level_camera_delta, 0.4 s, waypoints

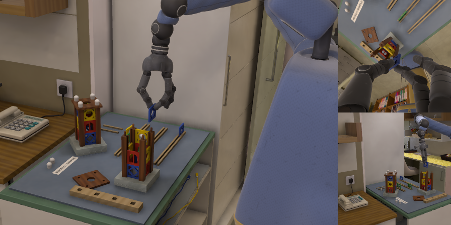R -33 630 1546, -9 98 -19, 93 15 34, 22, tips 0 -12 176, 15 57 178, -15 8 177. Base. Camera 930, 1 39 92, 100 -4 0

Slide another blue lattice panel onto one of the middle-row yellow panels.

R510508439499500499485t500503499i500500500m500497498 B500500500
